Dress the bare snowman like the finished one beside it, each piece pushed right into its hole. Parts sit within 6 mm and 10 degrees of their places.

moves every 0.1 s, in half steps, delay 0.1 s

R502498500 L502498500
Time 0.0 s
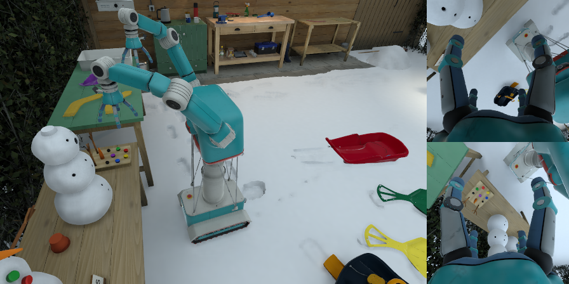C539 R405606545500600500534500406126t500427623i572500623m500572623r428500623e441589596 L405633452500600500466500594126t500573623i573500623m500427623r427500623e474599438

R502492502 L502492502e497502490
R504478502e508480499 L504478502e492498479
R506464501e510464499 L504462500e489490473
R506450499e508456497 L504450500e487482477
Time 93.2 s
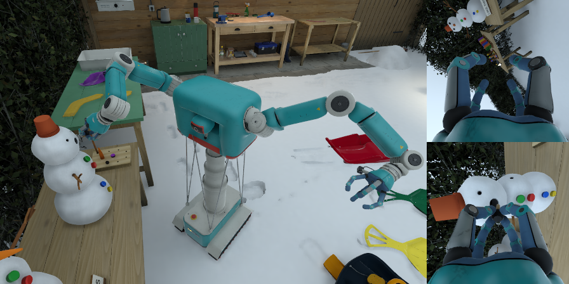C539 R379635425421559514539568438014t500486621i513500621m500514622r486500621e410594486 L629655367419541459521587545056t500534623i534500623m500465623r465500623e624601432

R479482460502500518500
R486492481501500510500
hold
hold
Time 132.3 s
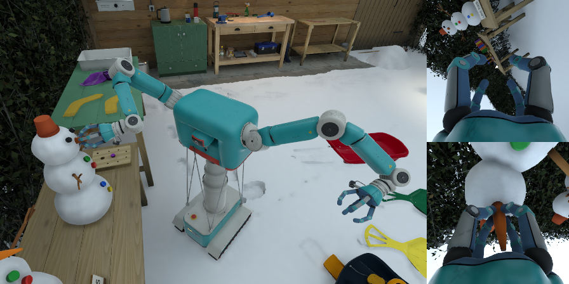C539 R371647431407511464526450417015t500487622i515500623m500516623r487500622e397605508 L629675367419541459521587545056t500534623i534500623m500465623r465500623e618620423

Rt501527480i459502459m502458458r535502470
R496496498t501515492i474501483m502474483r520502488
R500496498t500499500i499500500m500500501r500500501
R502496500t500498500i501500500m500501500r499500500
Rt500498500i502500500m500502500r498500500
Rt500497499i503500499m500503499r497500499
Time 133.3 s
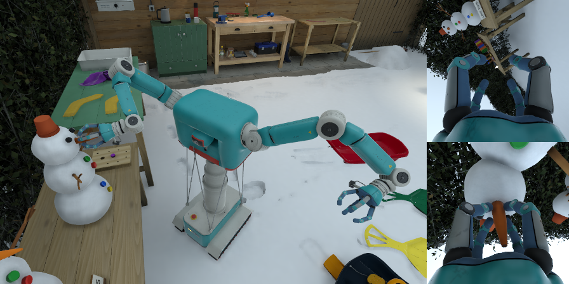C539 R371646430407511464526450417035t500476623i525500623m500525623r477500623e397605508 L629675367419541459521587545056t500534623i534500623m500465623r465500623e618620423

R532494513i504500500r494500500
R551490521
R561490523
R565490525e527478493
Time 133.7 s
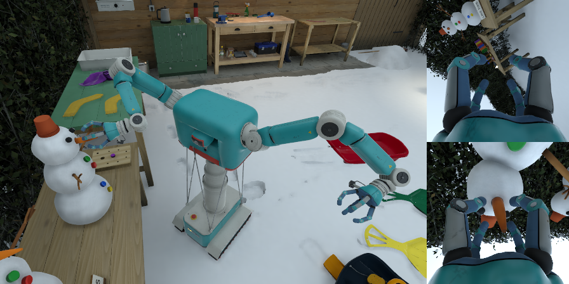C539 R377646433407511464526450417055t500466623i535500623m500534623r466500623e399603507 L629675367419541459521587545056t500534623i534500623m500465623r465500623e618620423

R567490527500502500500
R574490532e537476488
R581494537e555464488
R576494536e563460491
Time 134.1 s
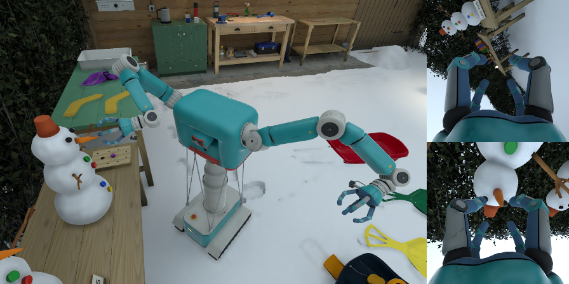C539 R394644440407511465526450417055t500465623i535500623m500534623r465500623e409596505 L629675367419541459521587545056t500534623i534500623m500465623r465500623e618620423

R560494530e560466497
R536498518e542476499
R515498506502500498500
R502498502
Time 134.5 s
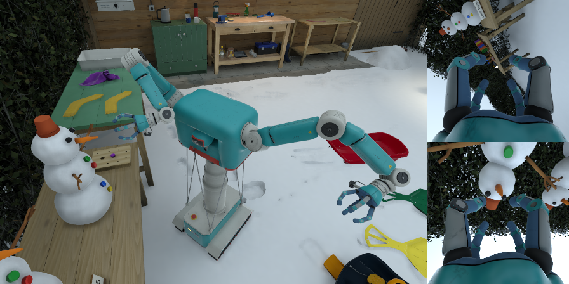C539 R405644445407511465526450417055t500465623i535500623m500534623r465500623e418591505 L629675367419541459521587545056t500534623i534500623m500465623r465500623e618620423

R498498500500500500500
hold
hold
hold
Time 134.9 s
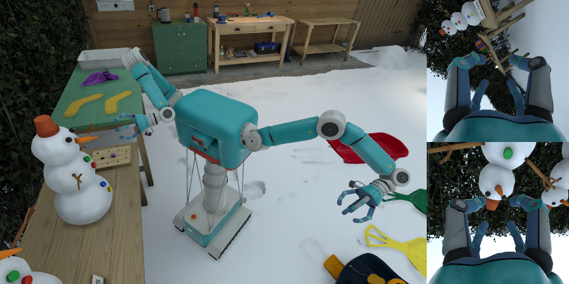C539 R405644445407511464526450417055t500465623i535500623m500534623r465500623e417591505 L629675367419541459521587545056t500534623i534500623m500465623r465500623e618620423

hold
hold
hold
hold
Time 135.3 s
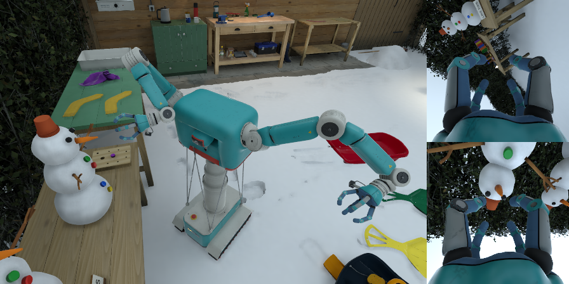C539 R405644445407511464526450417055t500465623i535500623m500534623r465500623e417591505 L629675367419541459521587545056t500534623i534500623m500465623r465500623e618620423

hold
hold
hold
hold
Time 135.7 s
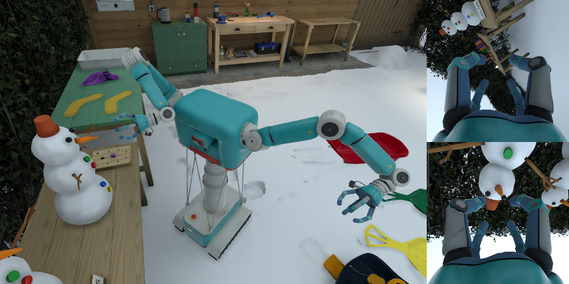C539 R405644445407511464526450417055t500465623i535500623m500534623r465500623e417591505 L629675367419541459521587545056t500534623i534500623m500465623r465500623e618620423

done
